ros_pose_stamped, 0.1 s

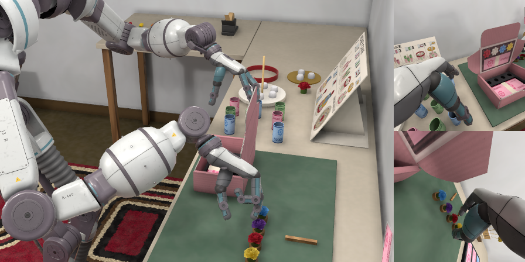R 714 -243 92, 14 -55 -83, 99 16 6, 28, tips 22 25 153, 22 92 154, 8 54 93. L 593 262 148, 11 -40 -91, -99 6 -15, 119, tips 21 14 152, 30 -130 154, 6 -130 154. Base. Camera 872 -1222 900, -23 84 -50, 97 25 -2
right_pose: {position: {x: 0.7141, y: -0.2426, z: 0.0921}, orientation: {x: 0.625, y: 0.722, z: -0.169, w: 0.242}}
right_gripper: {position: 0.0276}
right_thumb: {thumb_x: 0.0215, thumb_y: 0.0248, thumb_z: 0.1532}
right_index: {index_x: 0.0219, index_y: 0.0915, index_z: 0.1544}
right_middle: {middle_x: 0.0082, middle_y: 0.0540, middle_z: 0.0927}
left_pose: {position: {x: 0.5933, y: 0.2621, z: 0.1484}, orientation: {x: 0.658, y: -0.722, z: 0.191, w: 0.096}}
left_gripper: {position: 0.1190}
left_thumb: {thumb_x: 0.0214, thumb_y: 0.0135, thumb_z: 0.1519}
left_index: {index_x: 0.0299, index_y: -0.1296, index_z: 0.1536}
left_middle: {middle_x: 0.0058, middle_y: -0.1301, middle_z: 0.1545}
base: {forward: 0.0000, left: 0.0000, turn_left: 0.000}

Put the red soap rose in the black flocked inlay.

right_pose: {position: {x: 0.7285, y: -0.2436, z: 0.0875}, orientation: {x: 0.645, y: 0.698, z: -0.179, w: 0.255}}
right_gripper: {position: 0.0278}
right_thumb: {thumb_x: 0.0216, thumb_y: 0.0250, thumb_z: 0.1532}
right_index: {index_x: 0.0216, index_y: 0.0911, index_z: 0.1543}
right_middle: {middle_x: 0.0082, middle_y: 0.0540, middle_z: 0.0931}
left_pose: {position: {x: 0.5932, y: 0.2621, z: 0.1485}, orientation: {x: 0.658, y: -0.722, z: 0.192, w: 0.096}}
left_thumb: {thumb_x: 0.0213, thumb_y: 0.0135, thumb_z: 0.1519}
left_index: {index_x: 0.0299, index_y: -0.1295, index_z: 0.1536}
base: {forward: 0.0002, left: 0.0000, turn_left: 0.000}
